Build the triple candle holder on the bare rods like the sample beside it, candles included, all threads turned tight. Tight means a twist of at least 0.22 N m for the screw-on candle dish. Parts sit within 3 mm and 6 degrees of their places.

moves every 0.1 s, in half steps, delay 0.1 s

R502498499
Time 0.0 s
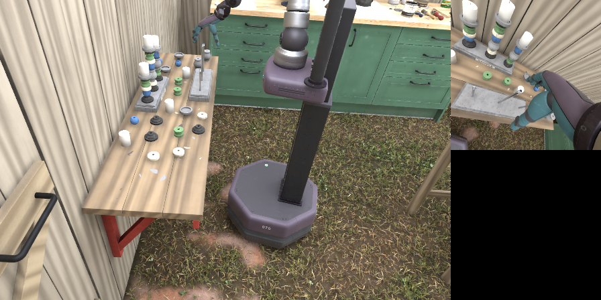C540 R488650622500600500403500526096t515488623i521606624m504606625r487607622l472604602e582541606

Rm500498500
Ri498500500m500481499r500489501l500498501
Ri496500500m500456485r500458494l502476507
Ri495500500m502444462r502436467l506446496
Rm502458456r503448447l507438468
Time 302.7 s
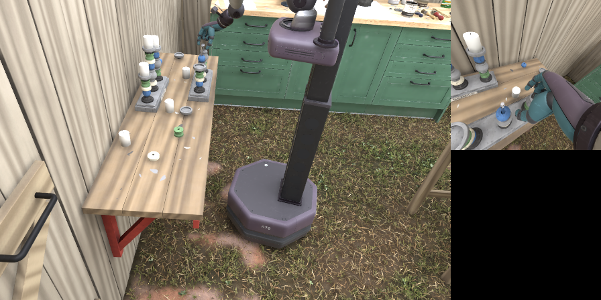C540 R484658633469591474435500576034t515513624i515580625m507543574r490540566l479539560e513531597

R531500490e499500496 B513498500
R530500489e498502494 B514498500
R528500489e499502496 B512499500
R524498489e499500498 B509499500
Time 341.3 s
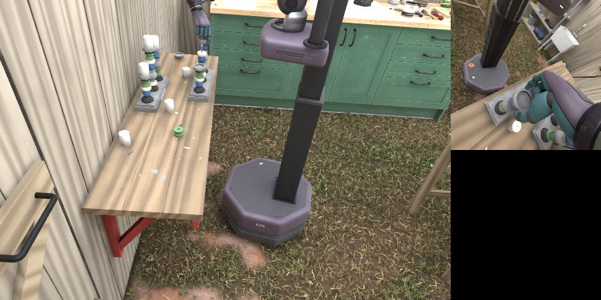C540 R485656645500600500550500414038t515509625i515581626m506543574r490540566l478540559e492560596

Ri500495500
Ri500495500
Rt500504500r500500499
Rt500512499i501490498m500500498r500500497l500500498
R500500500500518500500t501518498i502484497m500500497
R500500500500558500500i502484497m500500497r500500497l501500497
R500498500501598502500t500518498i501481497m500500497r500500497
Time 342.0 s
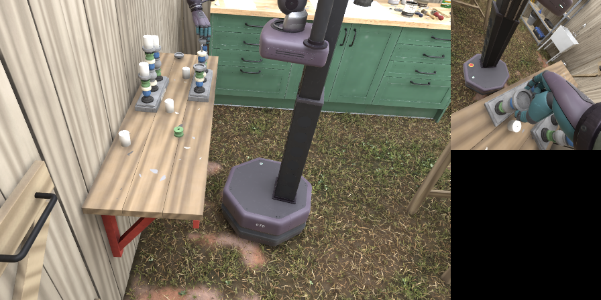C540 R485656645501600500546500411035t515511624i516578625m506543572r490540564l478540558e492559598

R500498500501624502500t501518498m500500497r500500497l501501498
R500498500501636502500m500500497r500500497l501501498
R501498502498638501500m500500497r500500497l500500498
R501498502499640503500m500500497l500500498
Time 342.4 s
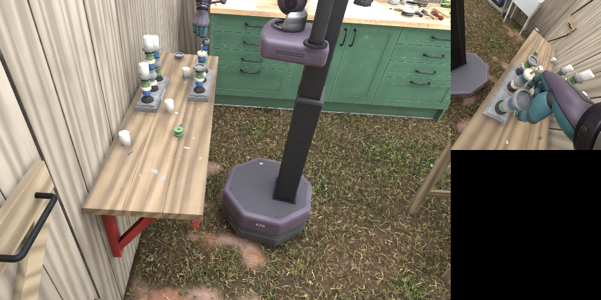C540 R485656645500600501475501403034t515512624i515578625m506543568r490540560l479540555e496553602

R501498502501640502500m500500497r500501497l500500498e515452477
R503498501500640500500
R503498503500640500500m500501498l500501498
R503500503500638500500e512454431
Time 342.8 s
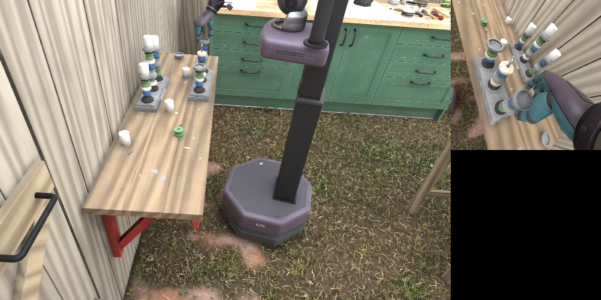C540 R484656645500600500411500453034t515512624i515578625m506544565r490541557l479540553e498544597

R505500502502638499500m500501498r499501499
R505500502502638499500
R505498502502640499500e513468392
R507498502502640499500r500502499
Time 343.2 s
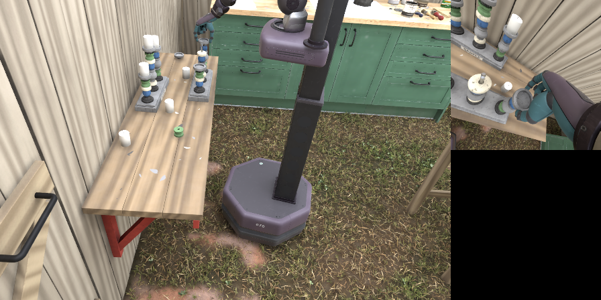C540 R484656645500600499403500524035t515512624i515578625m506545563r490542556l478541551e500539586

R506500500502640499500
R506500500502640499500
R504500500500640500500
R504500499499638498500e501506470
